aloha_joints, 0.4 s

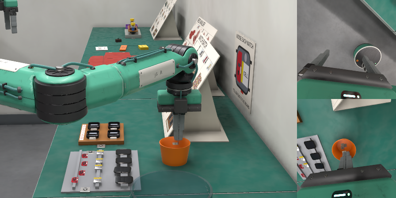R joints 85 61 -83 83 88 -92 -43, 635 -468 79, 1 1 -100, 91 -42 0, 0. L joints 7 100 10 107 105 -103 19, 429 544 242, 0 0 -100, 0 -100 0, 110. Torso joints 526. Base. Camera 20 -1449 537, 45 84 -30, 88 -47 0
[0.121, 1.744, 0.181, 1.870, 1.831, -1.804, 0.335, 1.00, 1.487, 1.065, -1.442, 1.453, 1.529, -1.608, -0.757, 0.00, 0.526, 0.000, 0.000, 0.000]

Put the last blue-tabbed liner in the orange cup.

[0.123, 1.743, 0.181, 1.870, 1.831, -1.805, 0.335, 1.00, 1.444, 1.066, -1.447, 1.452, 1.514, -1.563, -0.760, 0.14, 0.526, 0.000, 0.000, 0.000]
